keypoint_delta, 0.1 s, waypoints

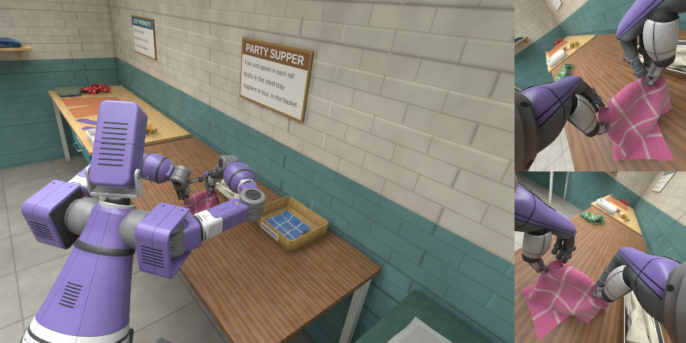R -176 795 1286, -11 99 -3, -57 -4 82, 0, tips 14 35 125, 17 49 125, 5 50 125, -12 47 122. L -272 818 1235, 9 99 7, 36 4 -93, 30, tips 15 -24 124, 21 -69 125, 4 -69 125, -12 -70 121. Base. Camera 937, 3 46 89, 100 -7 0

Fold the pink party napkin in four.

R498497499t504525490i503487494m499495497r500501500 L498503498t500500501i500500500m500499500r500500500 B499500500
